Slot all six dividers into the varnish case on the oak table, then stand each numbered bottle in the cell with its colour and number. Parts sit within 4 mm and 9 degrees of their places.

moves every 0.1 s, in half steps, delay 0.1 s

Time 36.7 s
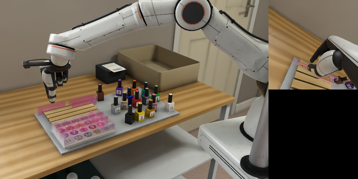C525 R420627499495600508455491589000t521551677i523581678m509562605r486557594l470555584e540532454

R502498500
hold
R502506500
R502514498
R502520498
R502520498
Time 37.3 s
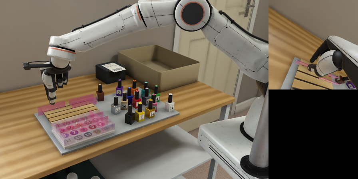C525 R420629499494600507455491589000t522551677i523581678m509562605r486557594l470555584e540533454

R502518500
R502514500
R504510501
R504506499
hold
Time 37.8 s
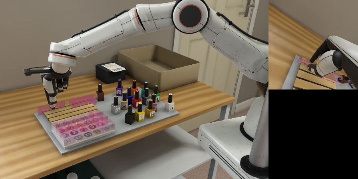C525 R420633499494600507455491589000t521551677i523581678m509562605r486557594l470555584e539534455

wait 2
Rt500506500i500496500
R502500500
Ri500495500
R502496498t500504500i501495500
R502484498t500506498i501494498m500500499r500501499l500500499
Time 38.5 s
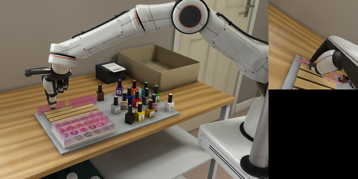C525 R420634499494600507455491589000t522556677i523578679m509562605r486557594l470555584e539535455

R502474498t501513495i502488495m500500496r500500496l501501497
R502466500t502518493i503484493m500499495l501501496
R502466500m500500495r500500496l501501496
R502478500i503483494m500500495r500500496l501501496
Rm500500496r500501496
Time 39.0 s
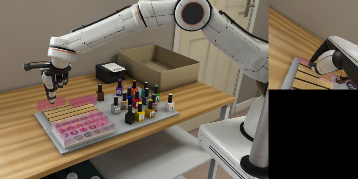C525 R420628499494600507455491589000t522558676i524577678m509561600r486557590l470556580e540532454

Rm500500496r500501496l501501497
Rm500500496r500501496l500501497
R502494498
R507486495500496500500m500500496r500501496l500501497
R512478492500490500500
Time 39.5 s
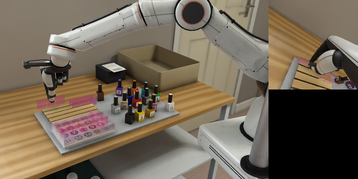C525 R420627499494600507455491589000t522558676i524576678m509562594r486558584l470558575e540532454

R518476489500484500500m500501497r500501497l500501498
R523480486500478500500m500502498r499502498
R527482482500472500500
R534482479500468500500
R536484478498466500500
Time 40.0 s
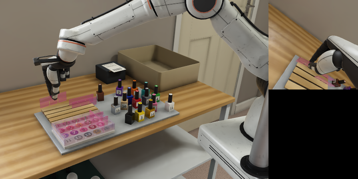C525 R424622495493600507440490579000t522558676i524576678m509564590r486560580l469559573e548523454

R536486478498464500500
R534488479498464500500
R534490477498464498500
R534492477498464498500
R534494477498464500500
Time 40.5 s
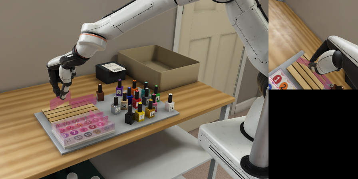C525 R433619489492600505417491555000t522558676i524576678m509564590r486560580l469559573e560512455

R532494479498468500500
R530494481498470500500
R527496482498472500500
R525496482498474500500
R523496484496474497500
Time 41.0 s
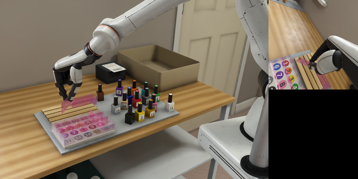C525 R441618483491600503404491528000t522558676i524576678m509564590r486560580l469559573e568507456

R523496484496474497500
R525498482498472500500
R526496480498472500500
R528496478498470500500
R530498477498466500500
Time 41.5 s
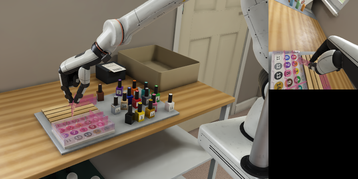C525 R447618479492600501400492504000t522558676i524576678m509564590r486560580l469559573e572505457

R532498477498464500500
R532498477496464499500
R533498475496464499500
R530498477498466500500
R525498482498470498500
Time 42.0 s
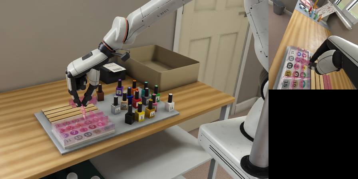C525 R456618472492600499404492471000t522558676i524576678m509564590r486560580l469559573e575504458

R523500486498476498500
R516506491498486498500
R509510495498492498500
R505508497
hold
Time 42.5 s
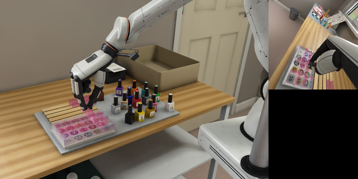C525 R460619469493600498411493454000t522558676i524576678m509564590r486560580l469559573e575504459

hold
hold
R502502500498500502500
R504506501t503516494m500500499r500502499l500500499
R504510501500500502500
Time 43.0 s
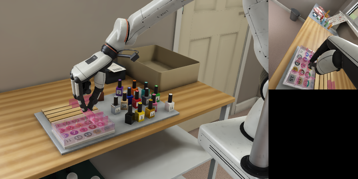C525 R461620469493600497412492454000t522558676i524576678m509564590r486560580l469559573e574504460

R502512498
R502512498
R502512500
R502510500
R502508500
